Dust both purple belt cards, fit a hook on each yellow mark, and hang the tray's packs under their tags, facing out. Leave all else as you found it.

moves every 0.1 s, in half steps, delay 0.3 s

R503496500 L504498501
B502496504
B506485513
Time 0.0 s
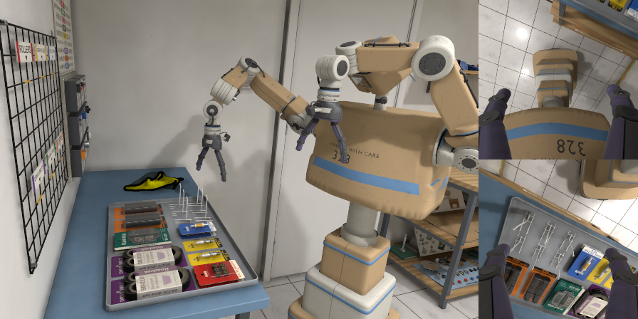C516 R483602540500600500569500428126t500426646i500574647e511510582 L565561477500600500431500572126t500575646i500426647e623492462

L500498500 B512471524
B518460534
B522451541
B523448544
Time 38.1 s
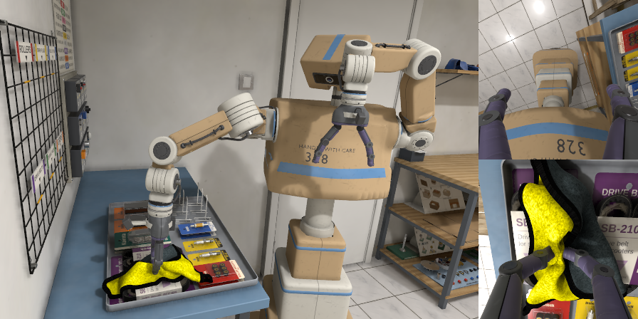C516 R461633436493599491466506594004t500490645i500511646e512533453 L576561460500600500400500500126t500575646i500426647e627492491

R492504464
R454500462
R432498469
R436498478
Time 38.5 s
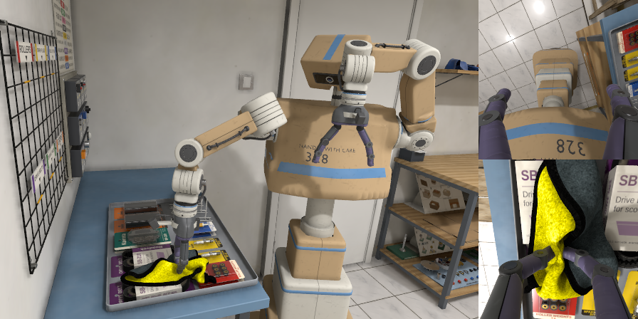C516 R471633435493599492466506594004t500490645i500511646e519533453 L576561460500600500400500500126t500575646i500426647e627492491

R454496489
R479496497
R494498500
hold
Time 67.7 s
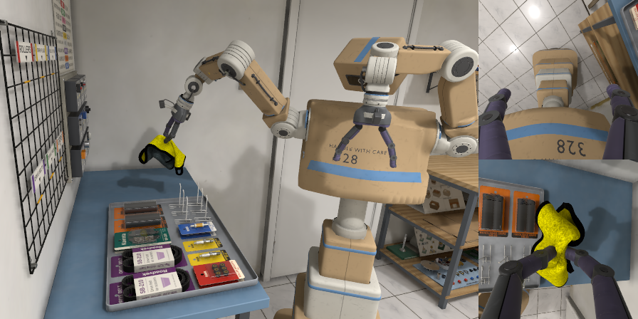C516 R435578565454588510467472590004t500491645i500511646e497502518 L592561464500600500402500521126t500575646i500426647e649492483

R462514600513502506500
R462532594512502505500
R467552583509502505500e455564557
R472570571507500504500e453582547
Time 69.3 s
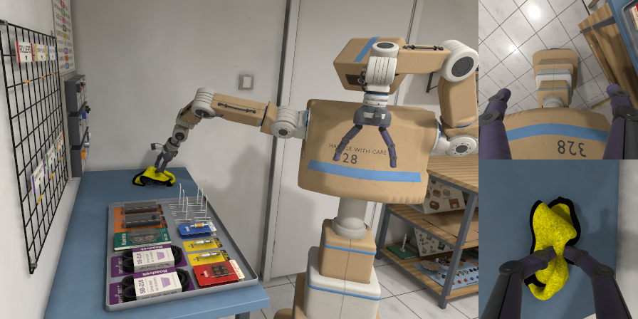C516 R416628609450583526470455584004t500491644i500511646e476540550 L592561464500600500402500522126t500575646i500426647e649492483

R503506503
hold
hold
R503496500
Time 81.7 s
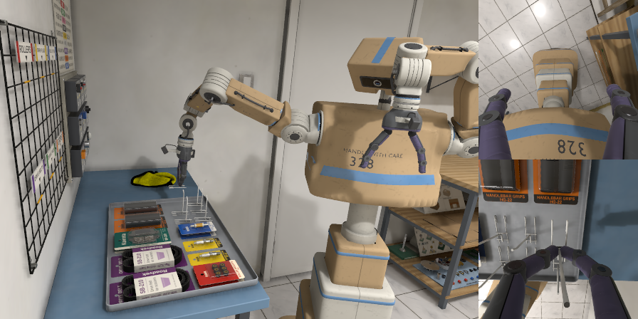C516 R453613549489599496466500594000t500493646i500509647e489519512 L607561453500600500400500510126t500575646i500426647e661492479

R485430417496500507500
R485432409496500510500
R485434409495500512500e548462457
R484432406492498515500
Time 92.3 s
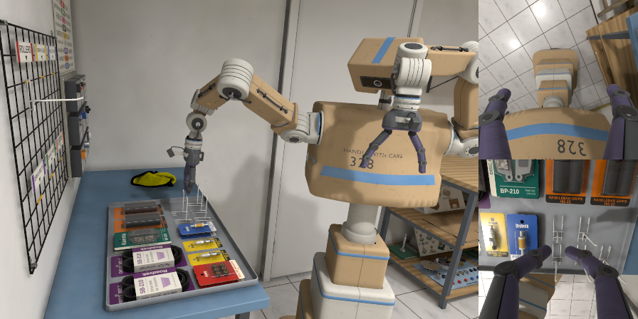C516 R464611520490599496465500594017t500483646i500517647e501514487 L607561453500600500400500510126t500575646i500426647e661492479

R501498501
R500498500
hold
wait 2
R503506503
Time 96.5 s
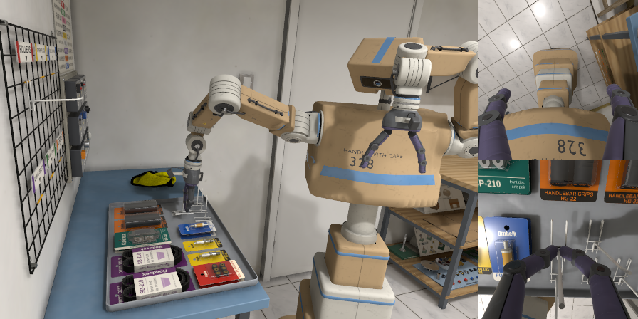C516 R464627520490599496466500594000t500492646i500508647e496524487 L607561453500600500400500510126t500575646i500426647e661492479

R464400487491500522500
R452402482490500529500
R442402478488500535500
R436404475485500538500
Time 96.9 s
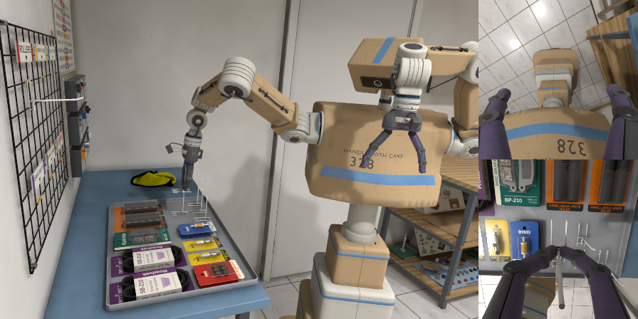C516 R460603518482598493466500594000t500492646i500508647e506509487 L607561453500600500400500510126t500575646i500426647e661492479

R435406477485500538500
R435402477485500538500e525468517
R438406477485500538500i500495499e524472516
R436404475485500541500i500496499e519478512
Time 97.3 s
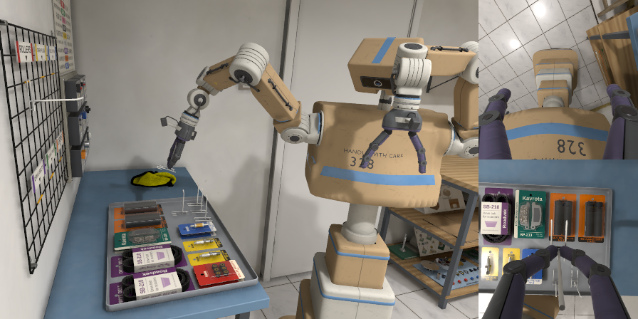C516 R446583513458590485466500594000t500494646i500506646e512501489 L607561453500600500400500510126t500575646i500426647e661492479

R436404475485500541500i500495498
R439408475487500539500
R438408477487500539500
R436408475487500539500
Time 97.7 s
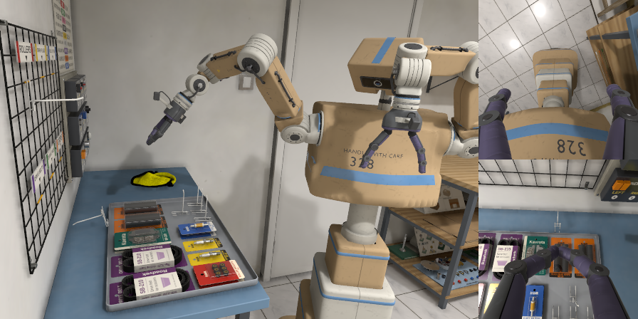C516 R433565508438575478466500594000t500494646i500506647e516496491 L607561453500600500400500510126t500575646i500426647e661492479

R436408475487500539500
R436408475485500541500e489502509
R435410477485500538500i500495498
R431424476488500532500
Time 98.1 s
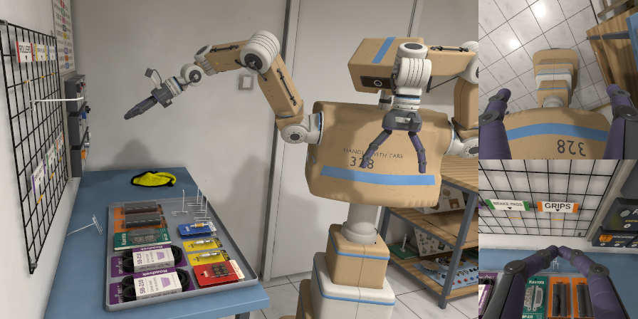C516 R416543501418550471466500594000t500493646i500506647e517495493 L607561453500600500400500510126t500575646i500426647e661492479

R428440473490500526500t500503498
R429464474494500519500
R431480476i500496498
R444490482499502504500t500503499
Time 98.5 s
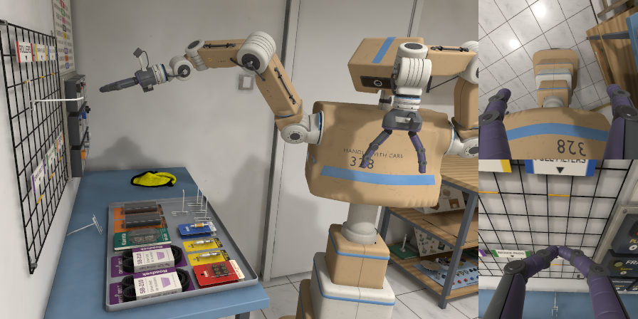C516 R403526496410528467466500594000t500493646i500506647e514496495 L607561453500600500400500510126t500575646i500426647e661492479

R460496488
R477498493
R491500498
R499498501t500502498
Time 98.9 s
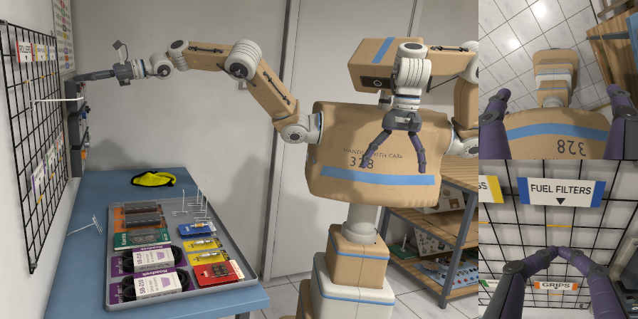C516 R387521490408520467466500594000t500493646i500506647e504503498 L606561453500600500400500510126t500575646i500426647e661492479

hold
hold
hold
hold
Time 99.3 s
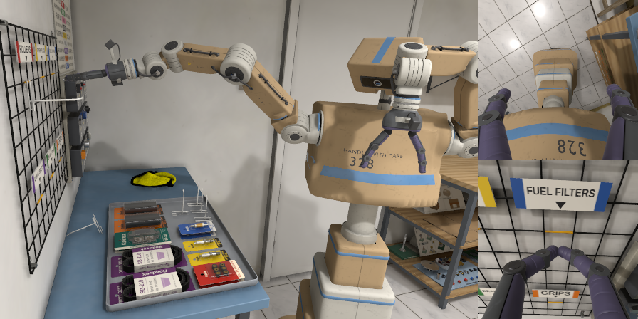C516 R384521489408520467466500594000t500492645i500506646e503504498 L607561453500600500400500510126t500575646i500426647e661492479

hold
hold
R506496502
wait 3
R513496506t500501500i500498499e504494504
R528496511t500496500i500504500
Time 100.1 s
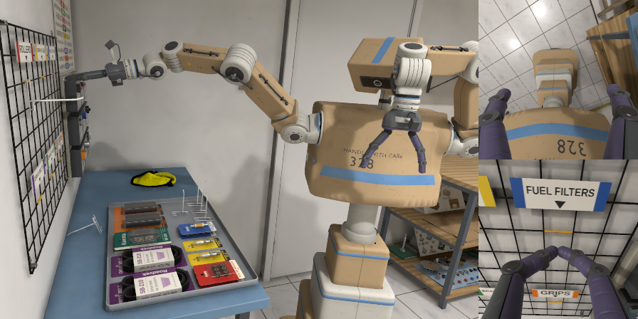C516 R385521489408520467466500594000t500492645i500506646e503504498 L607561453500600500400500510126t500575646i500426647e661492479

R549496520t500490500i500511500
R565498526t500489500i500512500
R577508531501500496500t500493501i500509501
R582522538504500490500
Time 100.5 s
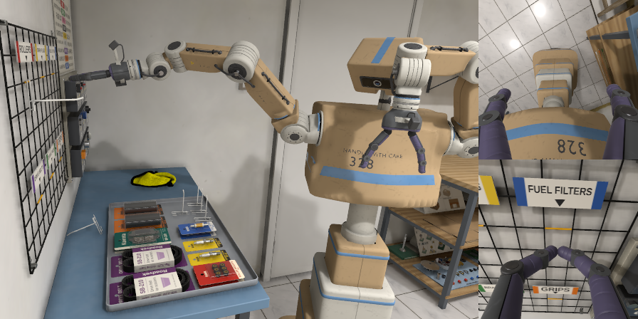C516 R390521491408520467466500594005t500488645i500510646e507500497 L606561453500600500400500510126t500575646i500426647e661492479

R579542541506498481500e528478501
R570560541510498474500t500501500e516484509
R563576543512498468500i500499500e505492510
R558584543513500464500e495500509
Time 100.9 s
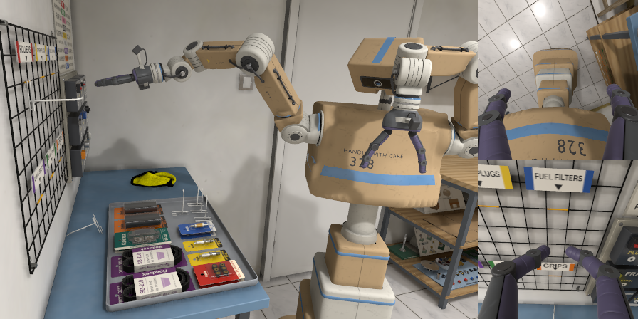C516 R406527498409526468466500594021t500481646i500518647e516495494 L607561453500600500400500510126t500575646i500426647e661492479

R556588542513500461500t500501500e488504508
R556588542513498461500e483506507
R556588542515498462500e479510508
R557590545515500462500
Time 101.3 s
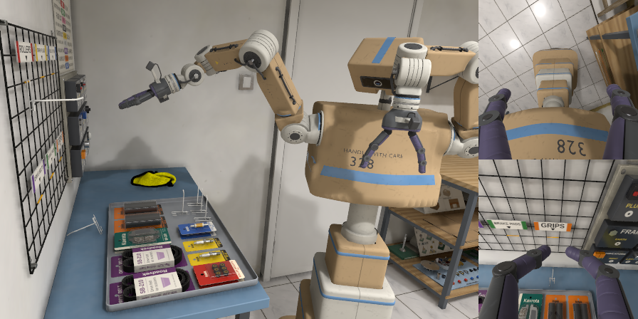C516 R417542506417546470466499594019t500482646i500517647e517494495 L607561453500600500400500510126t500575646i500426647e661492479

R555588543515500462500
R556588542512500462500
R556588542512500462500
R554588542513500464500
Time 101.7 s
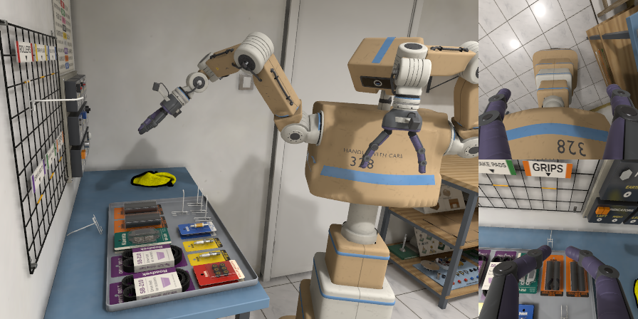C516 R430565516434572477466499594018t500483646i500517647e512496497 L607561453500600500400500510126t500575646i500426647e661492479

R554588542515498462500
R555586541513498464500
R555588541513500464500
R552586541512500465500e462542509
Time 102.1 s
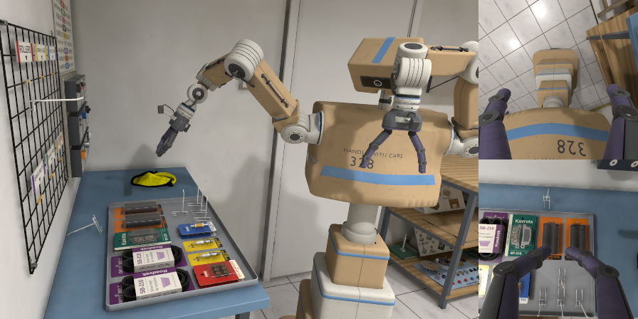C516 R441583523453587483465499594018t500483646i500517647e507501497 L607561453500600500400500510126t500575646i500426647e661492479

R548576537512500468500
R542564532511500472500
R531544522507500480500
R519526514505500488500
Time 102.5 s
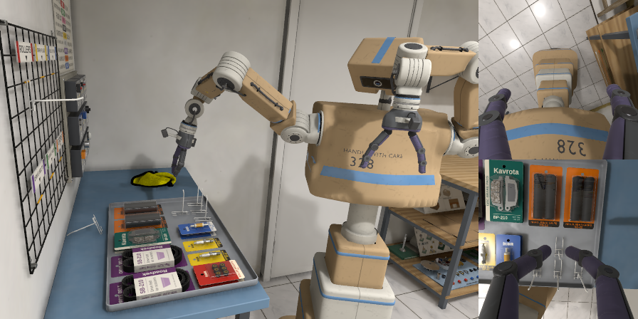C516 R453604533480598492464500593018t500483646i500517647e497511499 L607561453500600500400500510126t500575646i500426647e661492479

R510510509
hold
R503498500
hold
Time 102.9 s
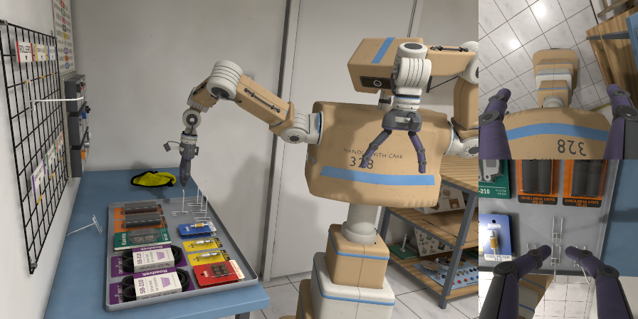C516 R458611536490599497464500593018t500483646i500517647e494516500 L607561453500600500400500510126t500575646i500426647e661492479

hold
R501506501
R501518501499502499500
R503536500
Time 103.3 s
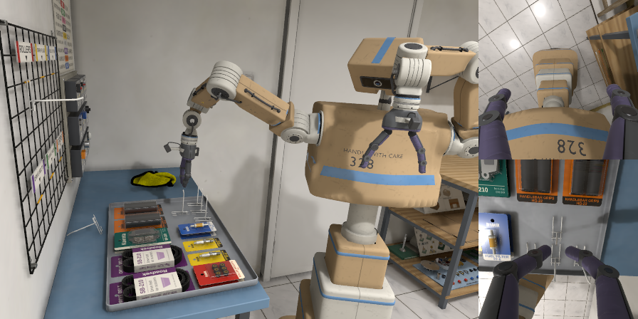C516 R458612536490599497465499593018t500483646i500517647e494516499 L607561453500600500400500510126t500575646i500426647e661492479

R503552500500502500500
R503564500
R501568501
R501564501
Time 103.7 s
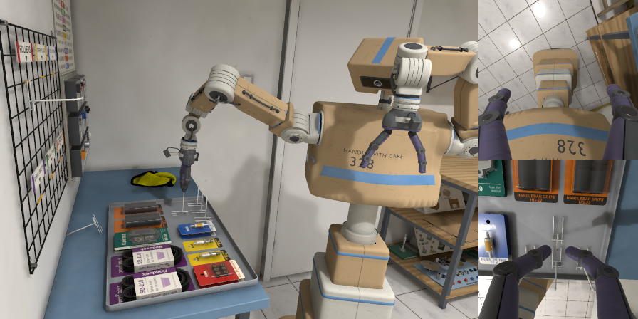C516 R458620536491600496466500594018t500483646i500517647e491520500 L607561453500600500400500510126t500575646i500426647e661492479

R503552503
R503538503
R503526500
R503514500
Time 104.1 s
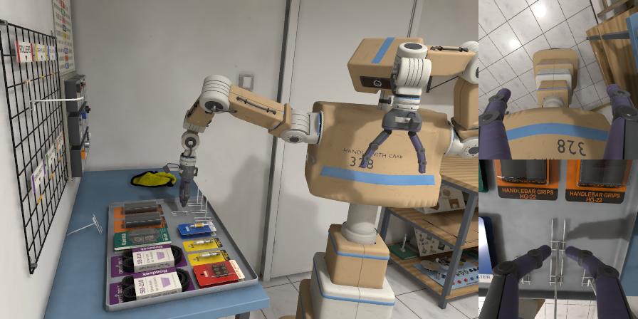C516 R458633535491600496466500594018t500483646i500517647e488527502 L607561453500600500400500510126t500575646i500426647e661492479

R503506503
R503500503
hold
hold
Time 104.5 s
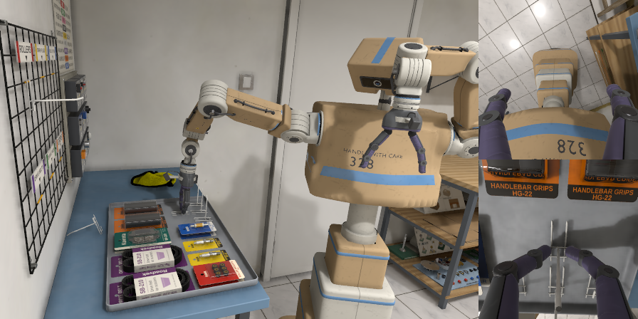C516 R458638535491599497466500594018t500483646i500517647e486530504 L607561453500600500400500510126t500575646i500426647e661492479

hold
hold
hold
R501496501
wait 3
R501498501t500505500i500494500
hold
Rt500505500i500494500
Rt500505500i500494500
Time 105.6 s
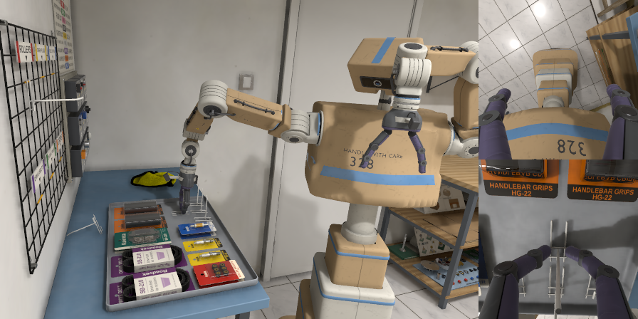C516 R458638535490599497466500594018t500483646i500517647e486530504 L607561453500600500400500510126t500575646i500426647e661492479

Rt500505500i500494500
Rt500505500i500494500
Rt500502499i500497499
Rt500503498i500495497
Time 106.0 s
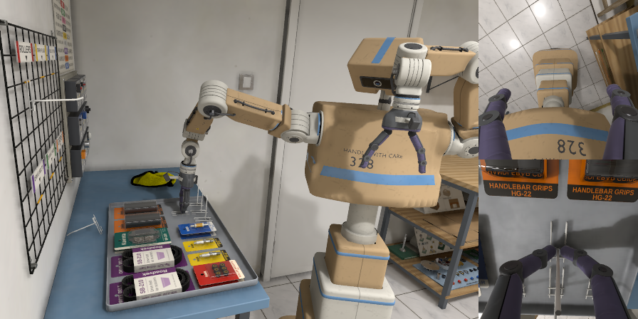C516 R458639535490599497466500594002t500490646i500509647e486531504 L607561453500600500400500510126t500575646i500426647e661492479

hold
Rt500505498i500493497
hold
hold
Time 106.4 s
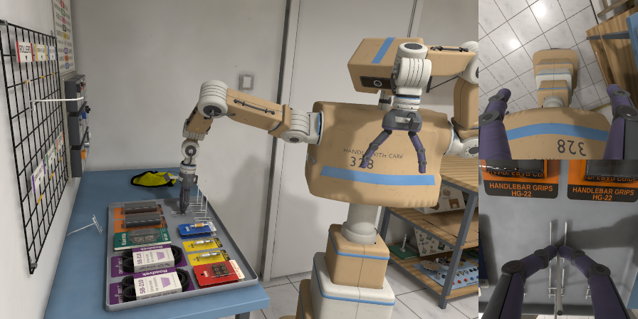C516 R458639535490599497466500594000t500491646i500508647e486531504 L607561453500600500400500510126t500575646i500426647e661492479

R504490501
R504480501
R501462501e508478497
R501444501
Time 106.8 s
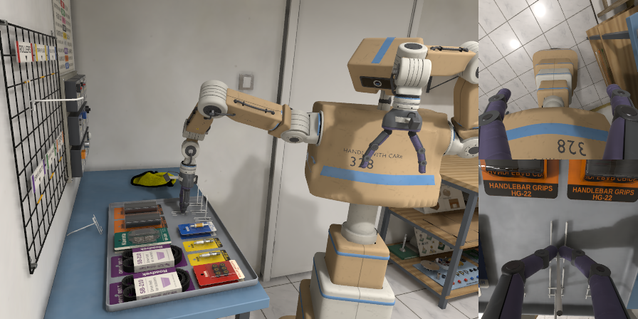C516 R458638535490599497466500594000t500492646i500508647e486530504 L607561453500600500400500510126t500575646i500426647e661492479

R503422503
R503408503
R497398497497500503500
R490396494496500507500
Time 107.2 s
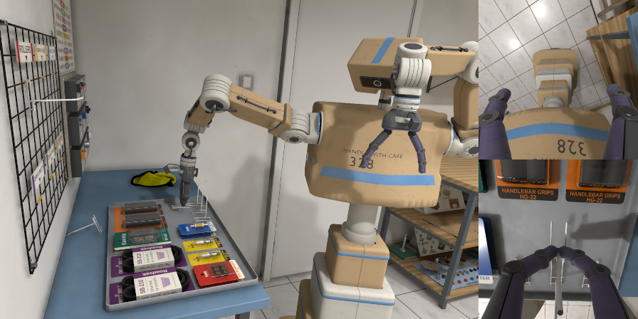C516 R458627535490599497466500594000t500492646i500508647e489524501 L607561453500600500400500510126t500575646i500426647e661492479

R479398487495500514500
R469402478491500522500
R456404469488500529500e538446502
R447404463486500533500
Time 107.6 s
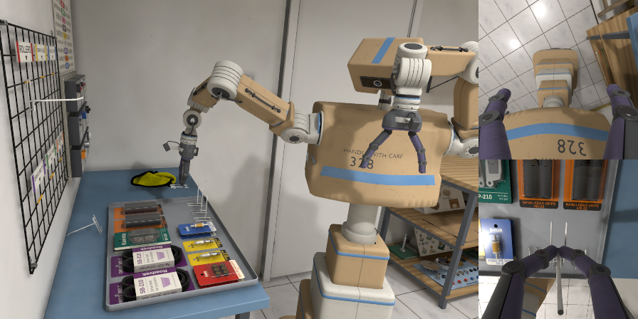C516 R456608534486599495466499594000t500492646i500508647e494516499 L607561453500600500400500510126t500575646i500426647e661492479

R444404461487500536500
R442404460485500538500
R445406459485500538500
R445406459485500538500
